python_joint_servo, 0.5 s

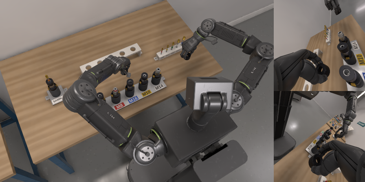R joints 105 73 -107 100 129 -73 -74, 443 -301 206, 0 0 -100, -5 100 0, 30, tips 13 15 104, 20 58 105, 6 58 106, -8 35 47, -18 35 43. L joints 123 28 -136 105 106 -21 11, 524 48 193, 1 0 -100, -59 81 0, 30, tips 12 -16 105, 20 -58 105, 5 -59 105, -8 -35 47, -18 -35 43. Torso joints 773. Base. Camera -79 367 1284, 38 -26 -89, -48 -87 5
right.servo_j([1.826, 1.280, -1.876, 1.747, 2.246, -1.274, -1.285])
right.gripper.move(0.030)
right.move_thumb(0.013, 0.015, 0.104)
right.move_index(0.020, 0.058, 0.105)
right.move_middle(0.006, 0.058, 0.106)
right.move_ring(-0.008, 0.035, 0.047)
right.move_little(-0.018, 0.035, 0.043)
left.servo_j([2.139, 0.487, -2.366, 1.836, 1.844, -0.362, 0.200])
left.gripper.move(0.030)
left.move_thumb(0.012, -0.016, 0.105)
left.move_index(0.020, -0.058, 0.105)
left.move_middle(0.005, -0.059, 0.105)
left.move_ring(-0.008, -0.035, 0.047)
left.move_little(-0.018, -0.035, 0.043)
torso.move(0.773)
base.move(0.000, 0.000, 0.000)

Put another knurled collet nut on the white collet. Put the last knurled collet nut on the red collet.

right.servo_j([1.804, 0.959, -1.833, 1.742, 2.308, -1.237, -1.266])
right.gripper.move(0.016)
right.move_thumb(0.014, 0.031, 0.101)
right.move_index(0.019, 0.050, 0.104)
right.move_middle(0.005, 0.050, 0.103)
left.servo_j([2.286, 0.724, -2.362, 2.164, 1.258, -0.637, 1.056])
left.gripper.move(0.016)
left.move_thumb(0.013, -0.031, 0.102)
left.move_index(0.019, -0.051, 0.103)
left.move_middle(0.005, -0.052, 0.103)
torso.move(0.774)
